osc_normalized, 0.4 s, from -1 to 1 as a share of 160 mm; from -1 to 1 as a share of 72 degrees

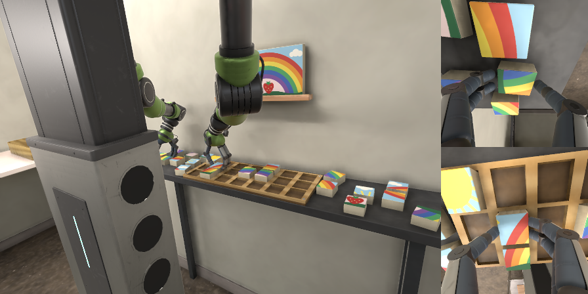R 431 133 40, 6 0 -100, -1 -100 0, 45, tips 0 -33 145, 12 29 147, -12 29 147. L 435 459 27, 3 20 -98, -99 13 0, 64, tips 0 41 145, 12 -40 146, -12 -40 146. Base. Camera -329 -454 408, 77 57 -29, 57 -82 -10

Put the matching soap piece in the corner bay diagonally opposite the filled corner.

[0.000, 0.000, 0.000, 0.000, 0.000, 0.000, 0.52, 0.000, -0.061, 0.015, 0.000, 0.045, 0.012, 0.000, 0.045, 0.012, 0.000, 0.000, 0.000, 0.000, 0.000, 0.000, 0.13, 0.000, -0.033, 0.000, 0.000, 0.034, 0.000, 0.000, 0.036, 0.000, 0.000, 0.000, 0.000]
